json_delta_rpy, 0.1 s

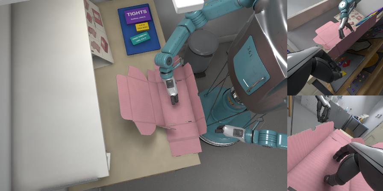R 422 -34 18, -16 4 -99, 7 100 3, 57, tips 16 11 124, 21 83 125, 3 83 125. L 250 195 20, 26 -28 -93, -89 30 -34, 1, tips 15 -34 125, 21 -50 125, 4 -50 126. Base. Camera 641 353 1135, -5 -35 -94, -98 21 -2

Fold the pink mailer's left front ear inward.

{"right": {"grip": 0.61}, "left": {"position": {"x": 8.2, "y": -9.9, "z": -1.2}, "rotation": {"roll": 0.0, "pitch": 0.0, "yaw": -0.5}, "grip": 0.00, "thumb": {"thumb_x": 0.0, "thumb_y": -2.5, "thumb_z": 0.0}}}
